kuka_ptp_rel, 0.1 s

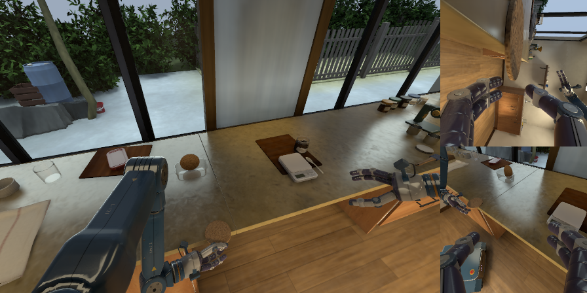R joints 120 14 56 50 -77 -26, 688 -155 231, 6 82 -57, 100 -7 0, 105, tips 0 -62 145, 12 60 146, -12 60 146. L joints 89 29 124 117 -96 -32, 416 175 4, 80 -56 -20, 16 -12 98, 35, tips 0 27 145, 12 -25 147, -12 -25 147. Torso joints 806. Camera 157 41 682, 70 38 -60, 47 -88 -1

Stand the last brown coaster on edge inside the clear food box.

R: PTP_REL {A1 0.13, A2 -0.08, A3 0.19, A4 0.01, A5 0.12, A6 -0.01}
R: GRIP(105.0)
L: PTP_REL {A1 1.21, A2 2.21, A3 -1.44, A4 -1.42, A5 2.62, A6 1.48}
L: GRIP(24.8)
